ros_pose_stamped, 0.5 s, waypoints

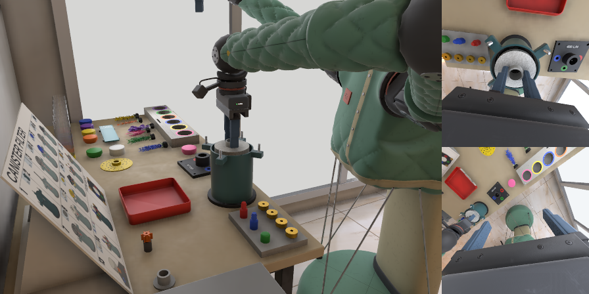R 609 -123 458, 0 0 -100, -9 -100 0, 110. L 557 200 157, 0 0 -100, 17 -98 0, 31. Base. Camera 674 1056 481, -10 -92 -37, -99 11 -1
right_pose: {position: {x: 0.6086, y: -0.1225, z: 0.4585}, orientation: {x: -0.999, y: 0.043, z: -0.001, w: 0.002}}
right_gripper: {position: 0.1100}
left_pose: {position: {x: 0.5567, y: 0.2003, z: 0.1565}, orientation: {x: 0.996, y: 0.088, z: -0.001, w: 0.002}}
left_gripper: {position: 0.0311}
base: {forward: 0.0000, left: 0.0000, turn_left: 0.000}

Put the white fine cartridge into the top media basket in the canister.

left_pose: {position: {x: 0.5565, y: 0.2004, z: 0.1451}, orientation: {x: 0.996, y: 0.088, z: 0.000, w: 0.002}}
left_gripper: {position: 0.0261}
base: {forward: 0.0001, left: 0.0000, turn_left: 0.000}
